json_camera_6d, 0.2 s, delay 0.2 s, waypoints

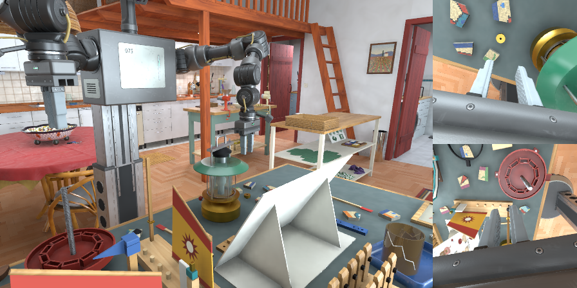R -325 -44 553, 1 97 24, -83 -13 54, 15. L 120 24 1064, 0 97 24, -65 18 -74, 35. Base. Camera 490, 0 -97 -24
{"right": {"position": [-0.325, -0.044, 0.553], "rotation": [-0.555, 0.203, -0.806, -0.832, -0.128, 0.540], "gripper": 0.015}, "left": {"position": [0.120, 0.024, 1.064], "rotation": [0.763, 0.157, -0.627, -0.647, 0.184, -0.740], "gripper": 0.035}, "base": [0.000, 0.000, 0.000]}

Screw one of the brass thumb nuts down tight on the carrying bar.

{"right": {"position": [-0.325, -0.044, 0.553], "rotation": [-0.554, 0.206, -0.807, -0.833, -0.129, 0.539], "gripper": 0.015}, "left": {"position": [0.129, 0.151, 1.105], "rotation": [0.692, 0.172, -0.701, -0.722, 0.169, -0.671], "gripper": 0.035}, "base": [0.000, 0.000, 0.000]}
